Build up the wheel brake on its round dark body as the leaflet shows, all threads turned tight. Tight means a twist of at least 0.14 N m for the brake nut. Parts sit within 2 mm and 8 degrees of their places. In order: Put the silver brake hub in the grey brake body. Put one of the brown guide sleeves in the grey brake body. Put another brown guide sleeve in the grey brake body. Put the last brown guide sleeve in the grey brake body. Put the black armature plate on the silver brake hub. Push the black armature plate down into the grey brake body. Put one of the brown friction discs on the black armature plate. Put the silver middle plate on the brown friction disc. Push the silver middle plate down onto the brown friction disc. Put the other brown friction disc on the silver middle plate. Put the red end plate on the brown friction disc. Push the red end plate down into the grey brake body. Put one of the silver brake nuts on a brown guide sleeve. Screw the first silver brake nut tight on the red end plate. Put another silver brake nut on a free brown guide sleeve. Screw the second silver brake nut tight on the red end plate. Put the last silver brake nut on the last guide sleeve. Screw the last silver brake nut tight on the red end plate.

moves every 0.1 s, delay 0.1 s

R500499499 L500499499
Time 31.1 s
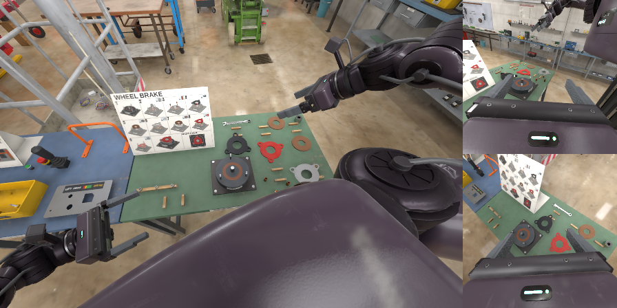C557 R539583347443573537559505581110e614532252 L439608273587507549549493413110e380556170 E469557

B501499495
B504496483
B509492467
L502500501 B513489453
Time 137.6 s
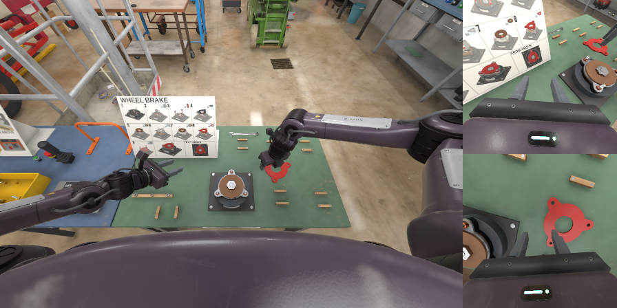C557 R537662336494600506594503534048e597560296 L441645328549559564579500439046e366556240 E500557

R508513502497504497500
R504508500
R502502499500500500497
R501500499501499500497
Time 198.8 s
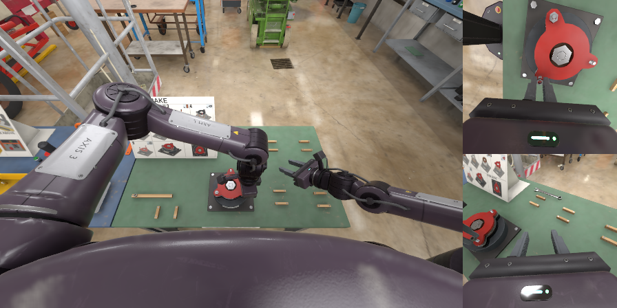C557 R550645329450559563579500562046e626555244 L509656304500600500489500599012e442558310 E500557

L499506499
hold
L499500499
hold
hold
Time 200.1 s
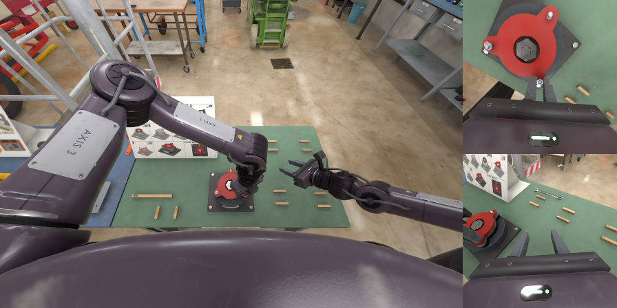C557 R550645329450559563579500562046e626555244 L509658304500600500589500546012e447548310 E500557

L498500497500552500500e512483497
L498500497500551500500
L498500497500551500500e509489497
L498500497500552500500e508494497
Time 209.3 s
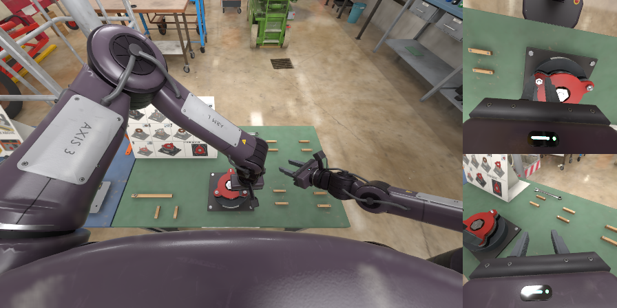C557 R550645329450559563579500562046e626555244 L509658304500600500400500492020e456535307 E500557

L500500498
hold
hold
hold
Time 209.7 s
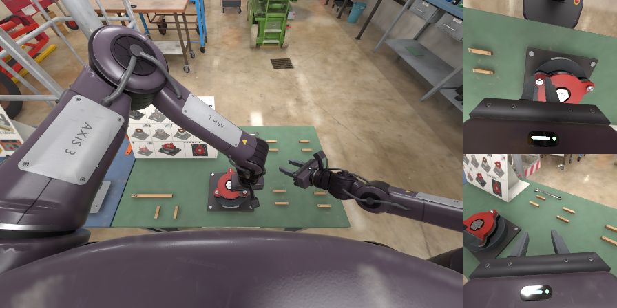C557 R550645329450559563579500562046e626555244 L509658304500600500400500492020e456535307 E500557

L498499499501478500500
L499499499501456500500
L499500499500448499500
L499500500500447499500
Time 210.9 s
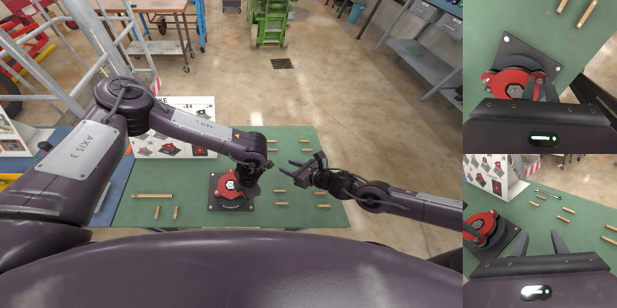C557 R550645329450559563579500562046e626555244 L509658304500600500552500414020e444555310 E500557

L499499498501448500500
L499499499500448500500e496511499
L499500499500447500500e499502500
L499500499500447500500e501500500
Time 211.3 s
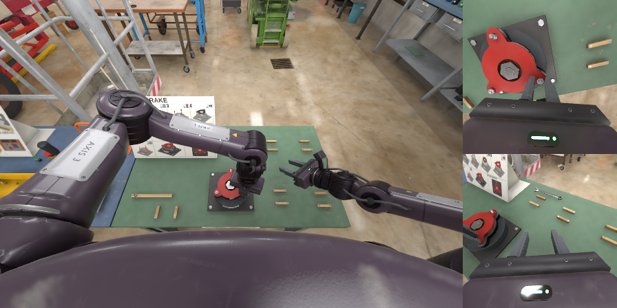C557 R550645329450559563579500562046e626555244 L509658304500600500597500478020e441561309 E500557

L499499499500448500500e502499500
L499499499500448500500e500501500
L499499499500448500500e502500500
L499500499500447500500e500500500
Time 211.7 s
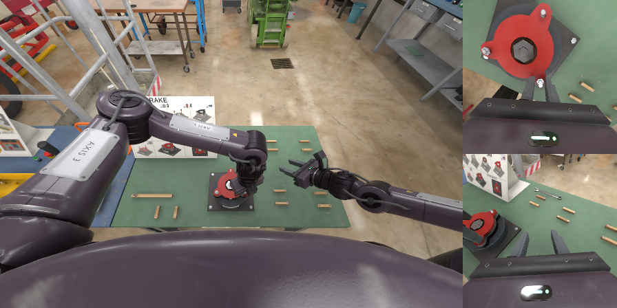C557 R550645329450559563579500562046e626555244 L509658304500600500584500554020e441561309 E500557

L499499499500447500500e501499500
L499499499500448500500e500501500
L499499499500448500500e502500500
L499500498500447500500e500501500
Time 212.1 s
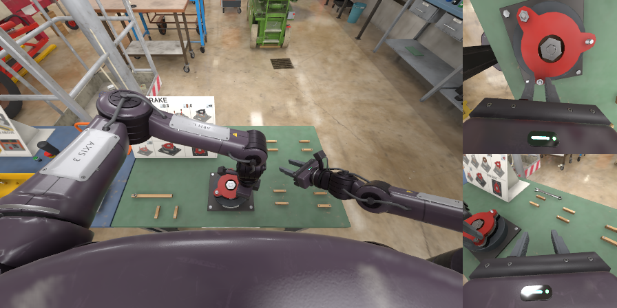C557 R550645329450559563579500562046e626555244 L509658304500600500519500598020e441561309 E500557

L499500499500447500500e502499500
L499500499500451500480
L500499499500468500500
L499499499500487500500
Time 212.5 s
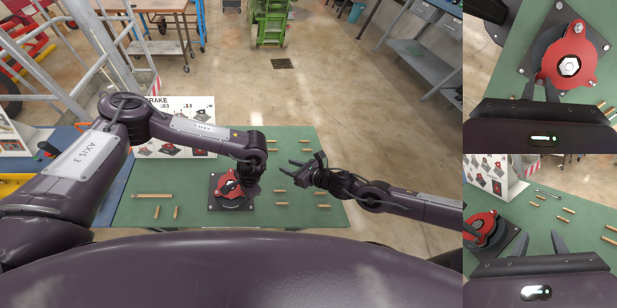C557 R550645329450559564579500562046e626555244 L509658304500600500448500585020e441562309 E500557

hold
hold
hold
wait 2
L499500499500522500500
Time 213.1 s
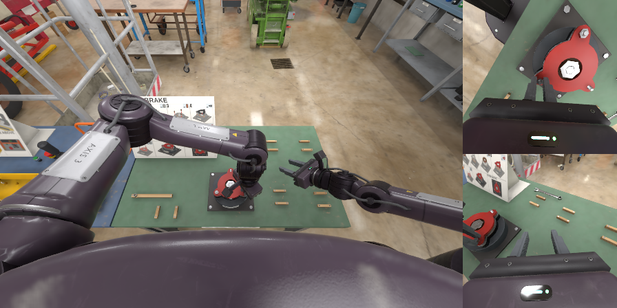C557 R550645329450559563579500562046e626555244 L509658304500600500443500582012e441563309 E500557

L499500499500544500500e506485502
L499500499500552500500
L499500499500552500500
L499500499501552500500e508483501
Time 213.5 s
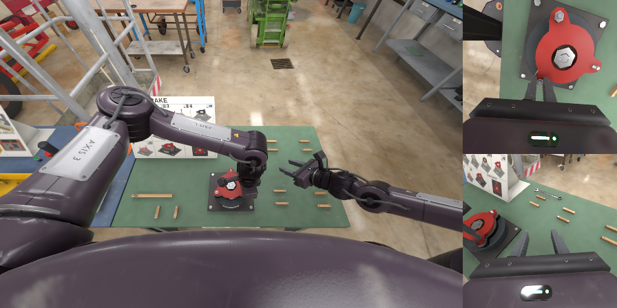C557 R550645329450559564579500562046e626555244 L509658304500600500493500600012e443559310 E500557

L499500498501553500500
L499500498500553500500
L499500498500553500500e508483500
L498500498500552500500
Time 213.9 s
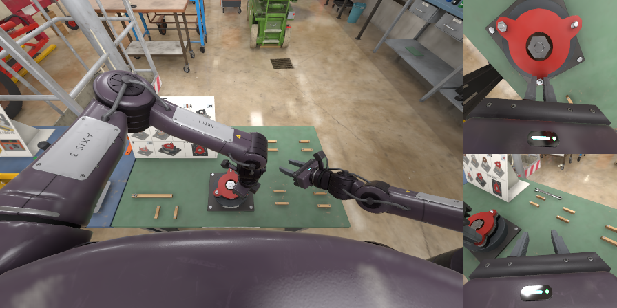C557 R550645329450559563579500562046e626555244 L509658304500600500567500574012e446551310 E500557

L498500498500552500500e511482498
L498500498500552500500
L498500498500552500500
L498500498500553500500
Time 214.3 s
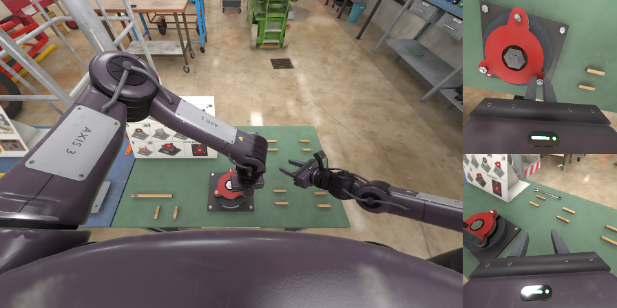C557 R550645329450559564579500562046e626555244 L509658304500600500600500504012e450543309 E500557

L498500498500553501500e510491497
L498500498500553501500e504498499
L498500498500552500500e501501500
L498499498500552500500e501502500
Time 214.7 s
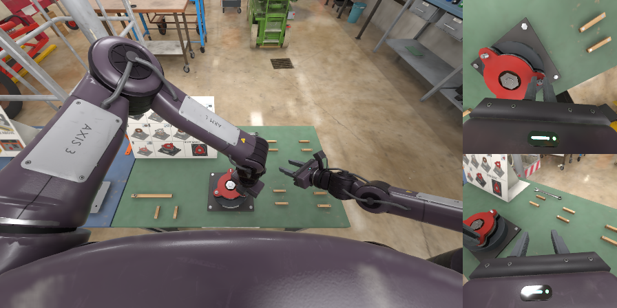C557 R550645329450559563579500562046e626555244 L509658304500600500572500431012e453539308 E500557

L498500498500553500500e501501500
L497500498500553500500e500500500
L497500498500552501500e501501500
L497500498500552501500e502503500
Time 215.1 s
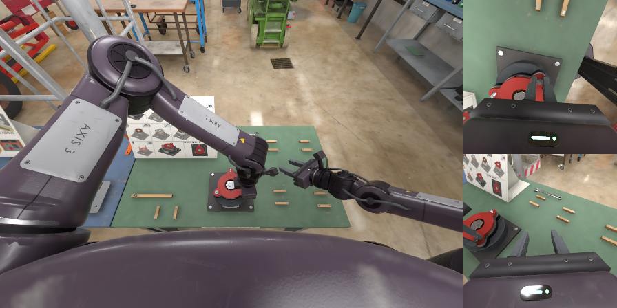C557 R550645328450559563579500562046e626555244 L509658304501600500491500400012e453538308 E500557

L497500499500552501500e502502500
L497500499500553500500e501501500
L497500499500553500500e500500500
L498500499500552501500e504498499
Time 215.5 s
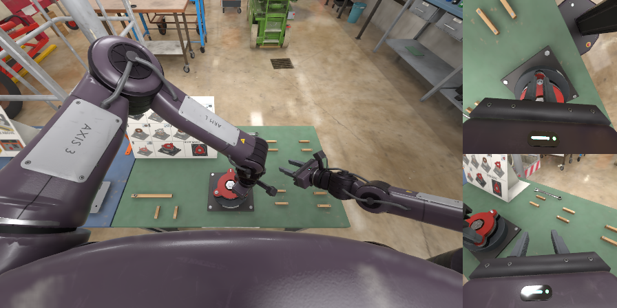C557 R550645329450559564579500562046e626555244 L509658304501600500429501430012e453539308 E500557

L498499499500549501510
L498499499500532500508
L498499499500513500500
hold
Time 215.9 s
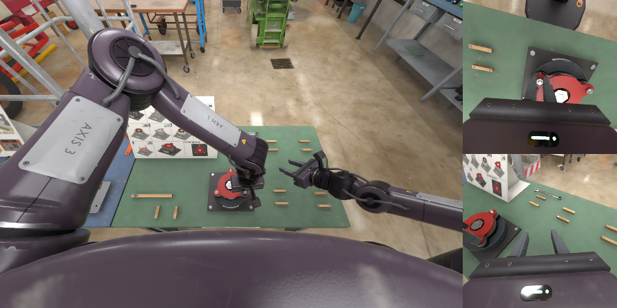C557 R550645329450559564579500562046e626555244 L509658304500600500401500489012e455536307 E500557

hold
hold
hold
hold
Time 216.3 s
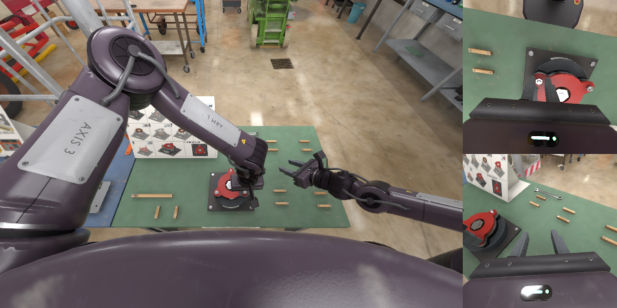C557 R550645329450559563579500562046e626555244 L509658304500600500400500492020e456536307 E500557

L499500499
hold
hold
hold
L499499499500478500500
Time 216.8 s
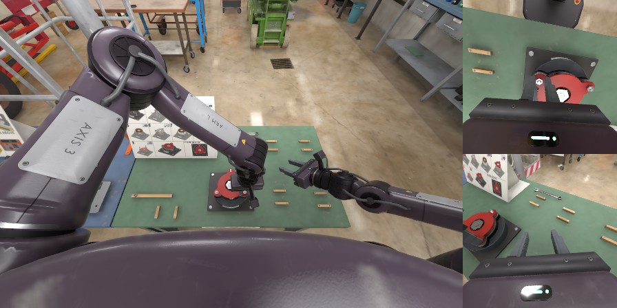C557 R550645329450559563579500562046e626555244 L509658304500600500400500492020e456536307 E500557

L499499499500456500500
L499500499500448500500
L499500499501447500500
L499499499500447500500
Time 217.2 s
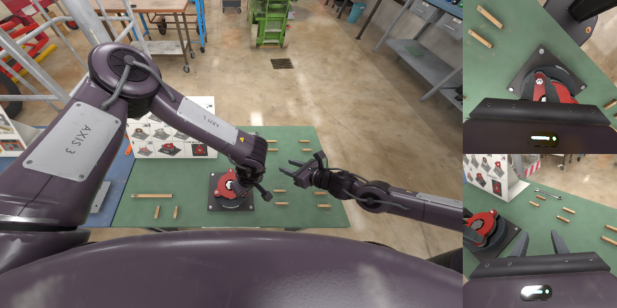C557 R550645329450559563579500562046e626555244 L509658304500600500431500427020e450543309 E500557

L499499499500448500500
L499500499500448500500
L499500498500447500500
L499499499500447500500
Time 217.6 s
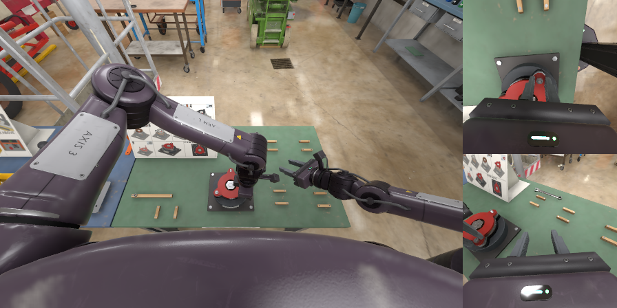C557 R550645329450559563579500562046e626555244 L509658304500600500505500400020e445551310 E500557

L499499499501448500500
L499500499501448500500
L499500499500448500500
L499499499500448500500
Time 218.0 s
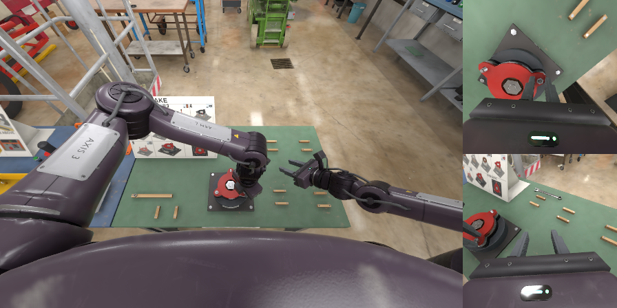C557 R550645329450559563579500562046e626555244 L509658304500600500575500433020e442559310 E500557

L499499499500447500500e498509499
L499500498500447500500e500501500
L499500499500448500500e501500500
L499499499500448500500e502499500
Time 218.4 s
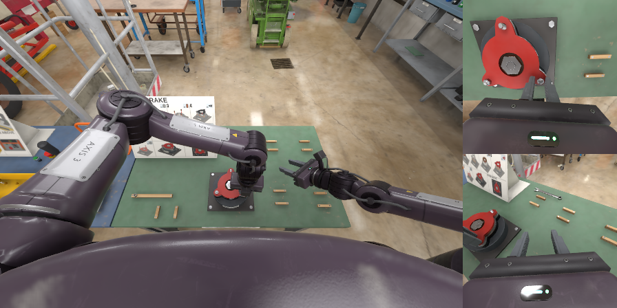C557 R550645329450559563579500562046e626555244 L509658304500600500600500498020e441561309 E500557

L499499499500447500500e500501500
L500499499500448500500e502500500
L499500499500448500500e500501500
L499499499500447500500e501499500
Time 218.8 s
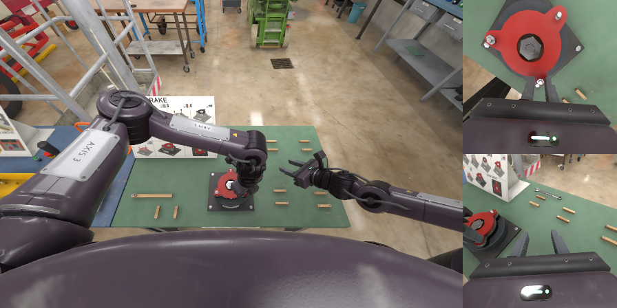C557 R550645329450559563579500562046e626555244 L509658304500600500572500570020e441561309 E500557

L499499498500447500500e501501500
L499499499500448500500e502499500
L499500499500448500500e500501500
L499499499500447500500e501499500
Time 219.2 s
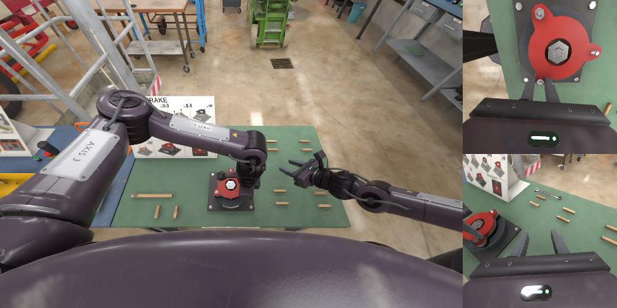C557 R550645329450559564579500562046e626555244 L509658304500600500500500600020e441561309 E500557

L499500499500451500480
L499499499500469500500
L498500499500487500500
hold
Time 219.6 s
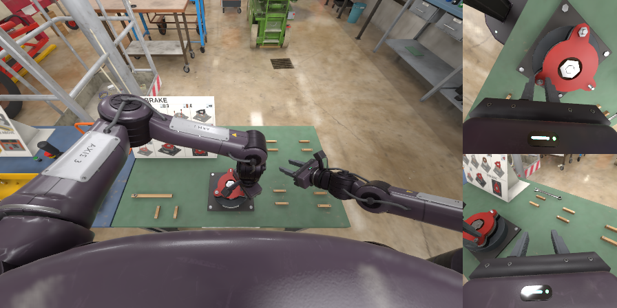C557 R550645329450559563579500562046e626555244 L509658304500600500444500583020e440563309 E500557

hold
hold
hold
hold
L499499499500522500500
